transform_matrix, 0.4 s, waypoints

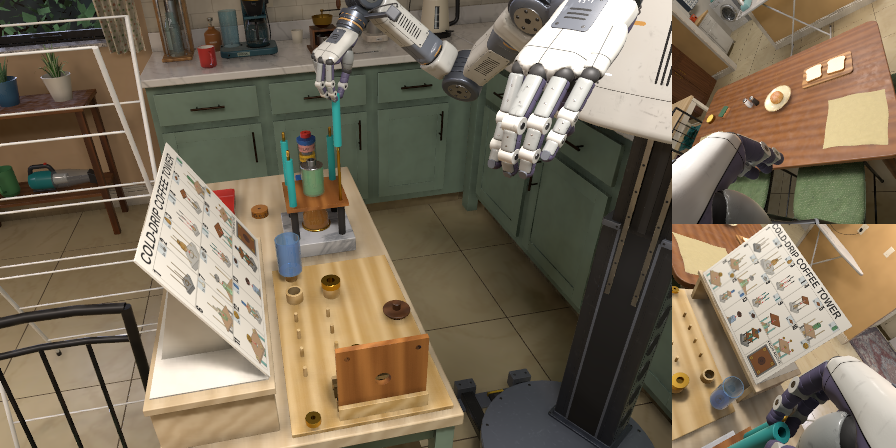R 276 -580 415, 4 -1 -100, 100 9 4, 8, tips 15 36 124, 24 59 125, 5 59 125, -10 43 56, -22 42 51. L 539 57 562, 0 0 -100, -100 0 0, 96, tips 15 12 123, 21 -106 124, 4 -106 125, -13 -107 122, -28 -104 102. Base. Camera 999 305 773, -53 -67 -52, -76 64 -5
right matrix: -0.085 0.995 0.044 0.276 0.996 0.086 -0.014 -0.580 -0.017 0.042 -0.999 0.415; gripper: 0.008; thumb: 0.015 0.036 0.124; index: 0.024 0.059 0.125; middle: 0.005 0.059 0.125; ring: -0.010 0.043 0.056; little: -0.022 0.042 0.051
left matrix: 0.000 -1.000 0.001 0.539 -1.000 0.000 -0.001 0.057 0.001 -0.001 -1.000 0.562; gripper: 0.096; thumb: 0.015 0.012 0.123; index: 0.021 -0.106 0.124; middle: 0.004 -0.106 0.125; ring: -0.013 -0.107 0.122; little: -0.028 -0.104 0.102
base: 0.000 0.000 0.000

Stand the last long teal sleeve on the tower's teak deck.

right matrix: 0.066 0.997 0.041 0.276 0.998 -0.065 -0.020 -0.580 -0.017 0.042 -0.999 0.405; gripper: 0.000; thumb: 0.016 0.056 0.116; index: 0.022 0.047 0.121; middle: 0.005 0.049 0.120
